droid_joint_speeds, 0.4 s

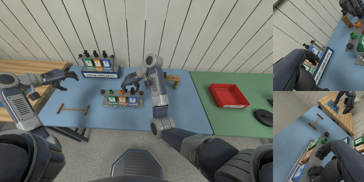R joints -30 46 15 77 26 -108 -62, 479 59 173, 0 0 -100, -2 100 0, 48, tips 13 14 125, 24 77 125, 6 77 125, -10 40 66, -21 39 60. L joints 69 41 -25 92 71 -95 -58, 471 413 226, 34 -8 -94, -73 61 -31, 70, tips 15 -4 124, 24 -89 126, 6 -89 125, -10 -40 66, -21 -39 60. Torso joints 609. Base. Camera 107 6 662, 60 3 -80, 5 -100 0

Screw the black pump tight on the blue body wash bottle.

[0.06, -0.04, 0.00, -0.14, 0.00, 0.13, -0.12, 0.52, 0.001, 0.005, 0.000, 0.000, 0.000, 0.000, 0.000, 0.000, 0.000, 0.000, 0.000, 0.000, 0.000, 0.000, 0.000, 0.00, 0.00, 0.00, 0.00, 0.00, 0.00, 0.00, 0.27, 0.000, 0.000, 0.000, 0.000, 0.000, 0.000, 0.000, 0.000, 0.000, 0.000, 0.000, 0.000, 0.000, 0.000, 0.000, 0.000, 0.000, 0.000, 0.000]
